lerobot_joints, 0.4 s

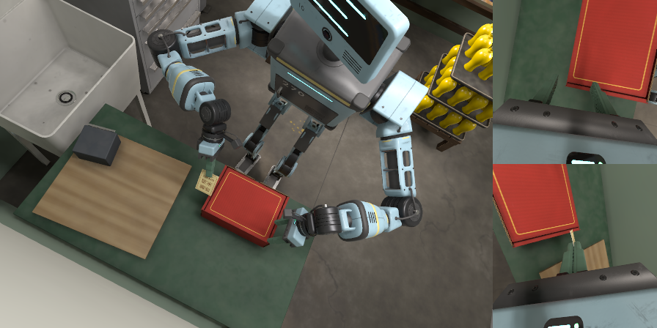R joints 100 44 -74 119 -121 71 -28, 536 -110 214, 52 34 -78, 80 12 59, 0. L joints 85 45 -56 104 -105 77 -35, 558 174 168, 29 -40 -87, -96 -13 -26, 62. Torso joints 426. Base. Camera 832 46 1137, -39 -8 -92, -55 82 17
{"right_j1.pos": 100.3, "right_j2.pos": 44.0, "right_j3.pos": -73.6, "right_j4.pos": 119.4, "right_j5.pos": -121.2, "right_j6.pos": 71.0, "right_j7.pos": -28.0, "right_grip.pos": 0, "left_j1.pos": 85.3, "left_j2.pos": 45.1, "left_j3.pos": -55.8, "left_j4.pos": 104.5, "left_j5.pos": -105.4, "left_j6.pos": 76.6, "left_j7.pos": -35.0, "left_grip.pos": 56, "t1.pos": 425.6, "forward.pos": 0.0, "left.pos": 0.0, "turn_left.pos": 0.0}

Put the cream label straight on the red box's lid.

{"right_j1.pos": 102.4, "right_j2.pos": 27.3, "right_j3.pos": -75.8, "right_j4.pos": 116.6, "right_j5.pos": -127.2, "right_j6.pos": 78.8, "right_j7.pos": -16.5, "right_grip.pos": 0, "left_j1.pos": 85.5, "left_j2.pos": 45.2, "left_j3.pos": -55.7, "left_j4.pos": 104.6, "left_j5.pos": -105.3, "left_j6.pos": 76.7, "left_j7.pos": -34.9, "left_grip.pos": 56, "t1.pos": 424.7, "forward.pos": -0.1, "left.pos": 0.0, "turn_left.pos": 0.0}
